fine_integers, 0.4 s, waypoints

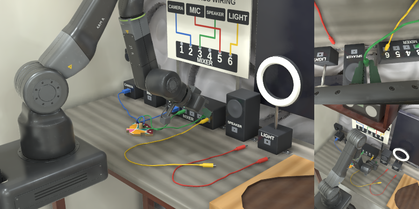R 544 -124 109, 77 3 -64, -3 100 0, 11. Base. Camera -447 -1090 679, 59 72 -36, 76 -65 -3
54439,-12428,10873,-303,22597,205,1059,0,0,0

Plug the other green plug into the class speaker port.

55762,-16644,4434,-180,23250,115,0,-1,-7,0
